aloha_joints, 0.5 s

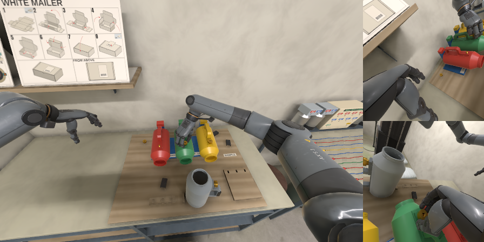R joints 66 40 -63 76 113 -83 -85, 557 -65 193, 0 0 -100, -62 78 1, 26, tips 15 26 123, 25 68 124, 6 68 124, -13 41 64. L joints 5 86 0 118 86 -60 5, 539 364 337, 0 1 -100, -91 42 0, 87, tips 17 5 123, 28 -98 125, 6 -99 125, -17 -99 121. Torso joints 781. Base. Head -5 41. Camera 134 -8 724, 75 -6 -66, -9 -100 0
[0.093, 1.506, 0.008, 2.059, 1.498, -1.041, 0.091, 0.91, 0.017, 0.005, 0.123, 0.028, -0.098, 0.125, 0.006, -0.099, 0.125, -0.017, -0.099, 0.121, 1.155, 0.692, -1.107, 1.331, 1.976, -1.444, -1.476, 0.27, 0.015, 0.026, 0.123, 0.025, 0.068, 0.124, 0.006, 0.068, 0.124, -0.013, 0.041, 0.064, 0.781, 0.000, 0.000, 0.000, -0.086, 0.721]

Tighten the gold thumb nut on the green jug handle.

[0.093, 1.507, 0.010, 2.061, 1.499, -1.043, 0.093, 0.91, 0.017, 0.006, 0.124, 0.028, -0.099, 0.125, 0.006, -0.098, 0.125, -0.017, -0.099, 0.121, 1.163, 0.704, -1.122, 1.340, 1.985, -1.428, -1.450, 0.12, 0.018, 0.041, 0.119, 0.025, 0.060, 0.123, 0.006, 0.058, 0.122, -0.013, 0.041, 0.066, 0.780, 0.000, 0.000, 0.001, -0.085, 0.721]
